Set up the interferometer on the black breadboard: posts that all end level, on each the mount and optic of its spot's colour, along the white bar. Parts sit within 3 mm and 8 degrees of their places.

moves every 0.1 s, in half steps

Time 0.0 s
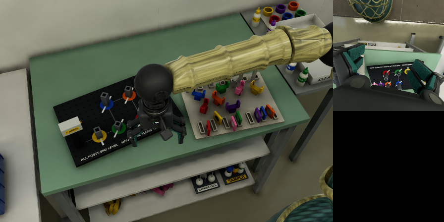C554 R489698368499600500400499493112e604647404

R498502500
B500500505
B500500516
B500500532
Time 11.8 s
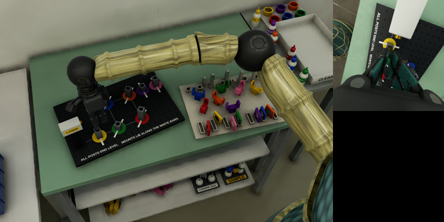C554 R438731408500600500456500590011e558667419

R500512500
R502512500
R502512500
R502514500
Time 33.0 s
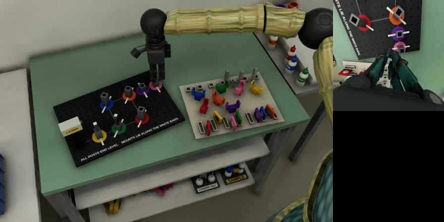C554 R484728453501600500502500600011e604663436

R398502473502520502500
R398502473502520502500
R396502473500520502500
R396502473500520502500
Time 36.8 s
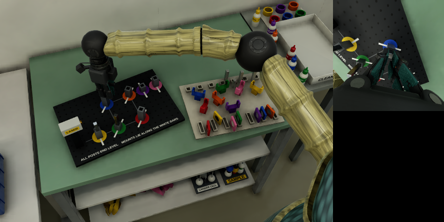C554 R441737441499600499532501595011e561672423

R502502500500500500510
hold
hold
R502502502
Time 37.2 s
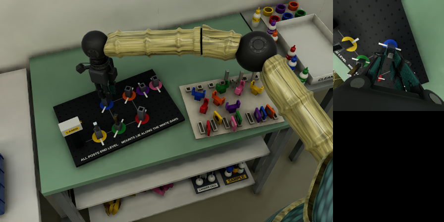C554 R441737440499600499532501595021e561671423

hold
hold
R502492500
R502480500
R502466500
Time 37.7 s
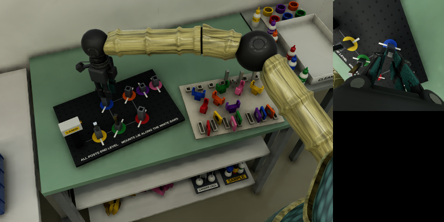C554 R441735441499600499532501595021e561671422

R504460502
R515470506500498500500
R535488510500496500504
R563498517500492500500
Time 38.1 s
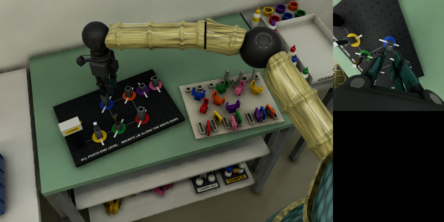C554 R445729441499600499530501595022e565667423

R586500525500490500500
R602500527500488500500
R606502527498488500500
R608502529498488498500
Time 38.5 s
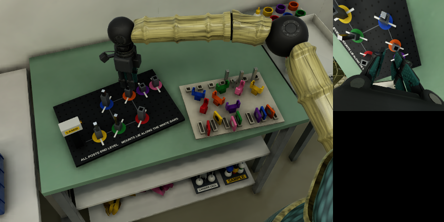C554 R465729447499600500522501598025e585664431

R610502530498488498500
R608502529498488500500
R608502529500488500500
R608504529500486498500
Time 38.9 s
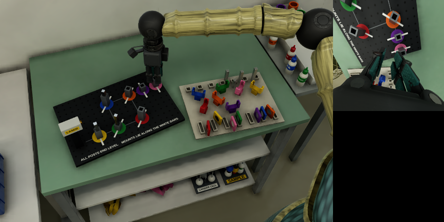C554 R488729453499600500513500599025e608663436

R608502529498486498500
R606502529498488498500
R608502529500488498500
R610502530500488498500
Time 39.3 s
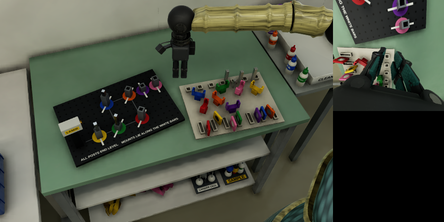C554 R511729460499600500503500600025e630664438

R608502529498488500500
R607504531498488500500e597518492
R604506529500488498500e592520490
R602510529500488498500e590522487
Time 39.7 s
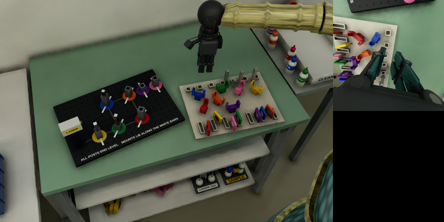C554 R534729466499600500494500600025e651667436

R602518529500486498500
R596536526500488498500
R584546523498490500500
R559538516498492500500
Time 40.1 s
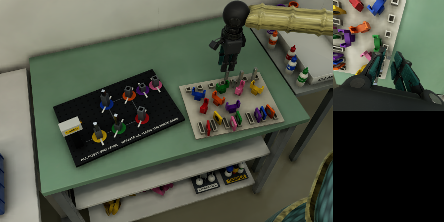C554 R555735472499600500485500599025e669673433

R535528512
R515514506
hold
hold
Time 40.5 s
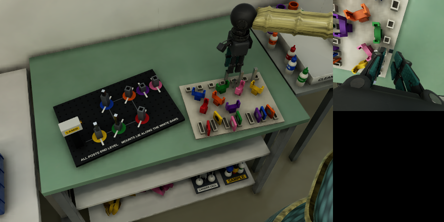C554 R560738473499600500483500599025e673675432

hold
R498504502
hold
R498504502
R496504502
hold
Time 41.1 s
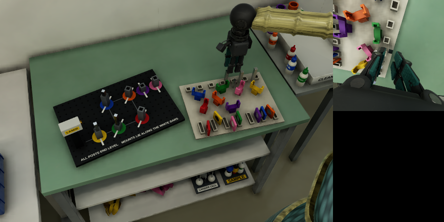C554 R559738473499600500483500599025e673675432

hold
hold
R498512502500496500500
R498522502502494500500
R498526502
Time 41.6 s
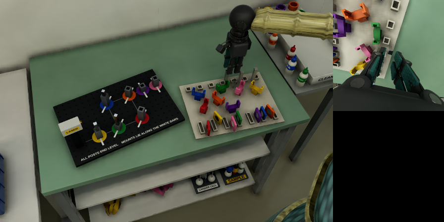C554 R559740473499600501481499598025e673676433

R500526502500498500500
R500524502
R500522502
R500516502
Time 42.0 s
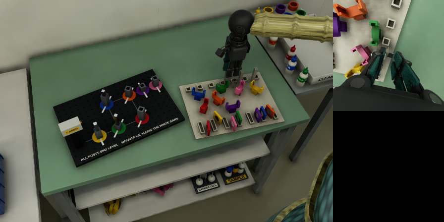C554 R559744473499600501480499598025e673677433

R500510500
hold
R498504502
R498504502500500500483
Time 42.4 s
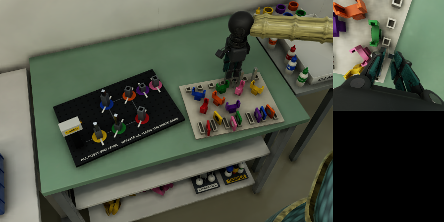C554 R559745473499600501480499598025e673678433

hold
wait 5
R500502502
hold
hold
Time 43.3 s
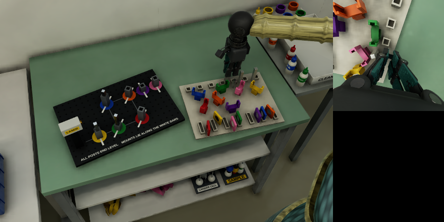C554 R559745473499600501480499598011e673678433

R500492500
R500478500
R492458499500502500500
R480444498500504498500e484480500
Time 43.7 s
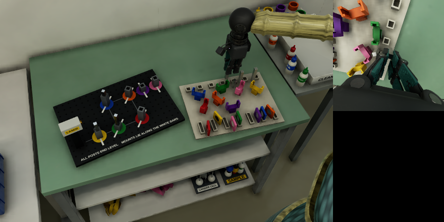C554 R559740473499600501481499598011e672676433

R454442493500506498500
R429450487500510500500
R407470482500514500500
R394486479500516500500
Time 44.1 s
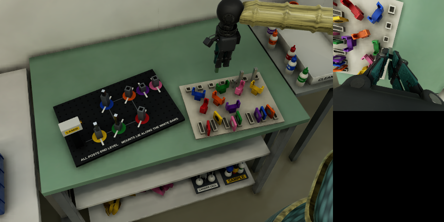C554 R545729470500600501488499599011e660669435

R392500479500516500500
R392502479500516502500
R392502479500516502500
R390502478500516502500e401492508
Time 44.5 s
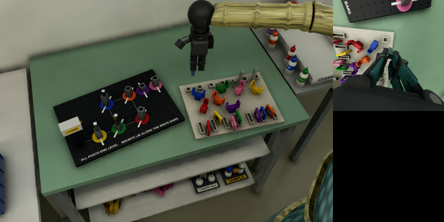C554 R521728465500600500500500600011e638665437

R390504478500518500500e399496505
R392504479500518500500
R392504479500516502500
R392502479502516502500
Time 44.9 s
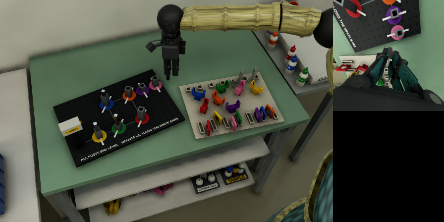C554 R497729459500600499513501599011e615664437

R392502479502516502500
R392502477502516502500
R398502479500516502500
R405502482500516502500
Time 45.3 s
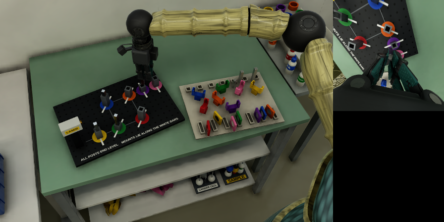C554 R473729454500600499525501597011e592664433

R429502487502512502500
R453504491502508502500
R478508498
R494514501
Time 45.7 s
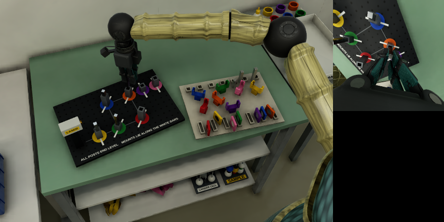C554 R462729451499600500532500595011e581665430

hold
hold
hold
hold
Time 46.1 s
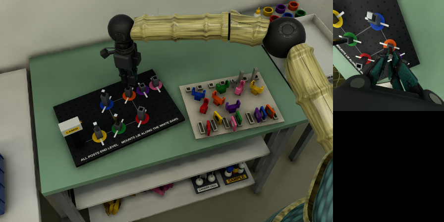C554 R462731451499600500531500595011e581665430

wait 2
R504502500
hold
R504500502
hold
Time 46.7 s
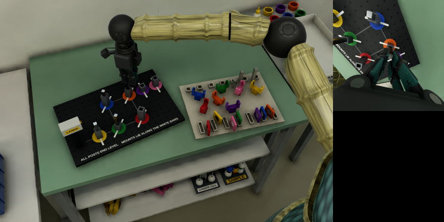C554 R462730451499600500531500595011e581665430

hold
R502502500
R502504500
R502508502498500500500
R502512502
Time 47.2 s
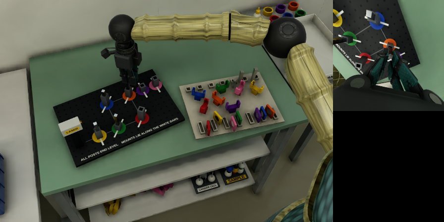C554 R462731451499600499531501595011e581666430

R502512502
R502510500
R502510500
R502510502
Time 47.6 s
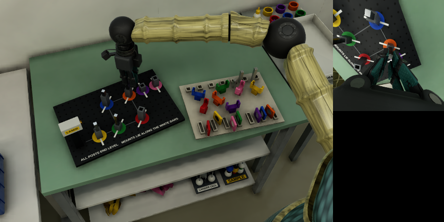C554 R462733451499600499531501595011e581667431

R502512502
R502514500
R502512500
R502510500
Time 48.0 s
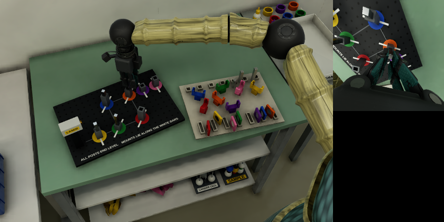C554 R462735451499600499531501595011e581668431

R502510502
R502512500
R502512500
hold
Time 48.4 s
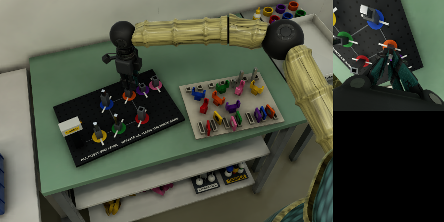C554 R462737451499600499531501595011e581669431

R502504502
hold
hold
R502502500
R502502500500500500510
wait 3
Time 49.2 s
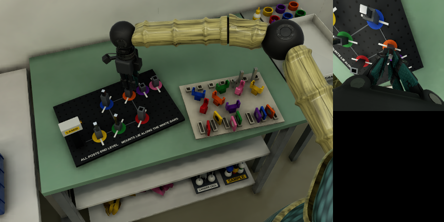C554 R462738451499600499531501595011e581669431

hold
hold
hold
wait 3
R502492500
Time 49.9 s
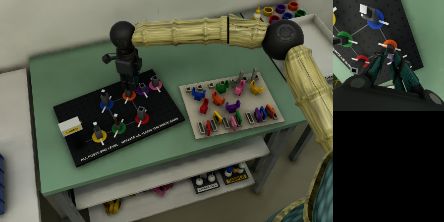C554 R462738451499600499531501595021e581669431

R502480500
R502466502
R504460502
R520470504500498500500
